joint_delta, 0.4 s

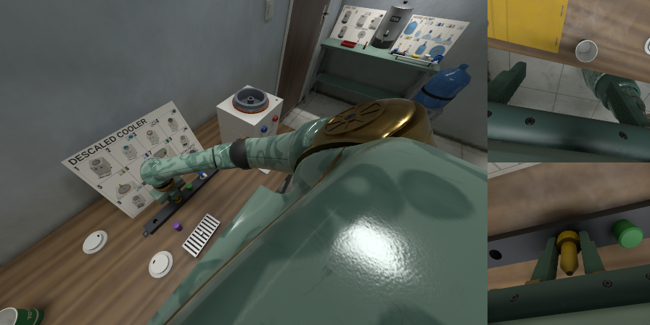R joints 48 16 -64 69 76 -98 77, 480 -113 39, 0 0 -100, -1 -100 0, 29. L joints 40 100 -33 130 131 -104 67, 301 415 347, 1 0 -100, 0 -100 0, 110. Torso joints 401. Base. Camera 90 -58 669, 36 -47 -80, -79 -61 0

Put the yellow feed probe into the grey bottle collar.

R524572516619585405497471 B500500500
